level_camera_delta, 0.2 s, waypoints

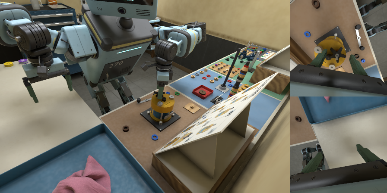R -319 367 475, 0 100 0, -75 0 -66, 110. L 97 436 617, -1 100 1, 4 0 100, 72. Base. Camera 577, 4 61 79, 100 -6 0

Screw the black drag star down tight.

R500500500 L500500500500500500469 B500500500
